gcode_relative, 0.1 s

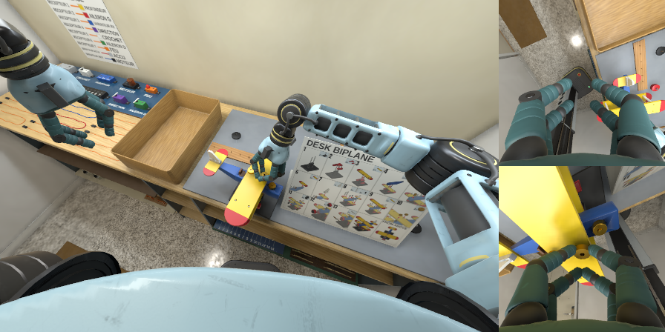R 399 -14 213, -28 26 -92, -68 -74 0, 14, tips 19 -15 131, 19 16 131, -19 6 127, -19 -6 127. L 358 357 416, 0 0 -100, 80 -60 0, 26, tips 19 21 131, 19 -21 131, -19 -21 131, -19 21 131. Base. Head 5 57. Camera 123 7 692, 54 4 -84, 8 -100 0

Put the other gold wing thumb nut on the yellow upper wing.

T1 G91 G1 X1.7 Y1.0 Z0.1 A-0.1 B0.1 C-12.2 S0.3
T1 M100 (middle) 0.0 1.0 0.0
T1 M100 (ring) 0.0 -1.0 0.0
T2 G91 G1 X0.0 Y0.0 Z0.0 A0.0 B0.0 C0.0 S26.4
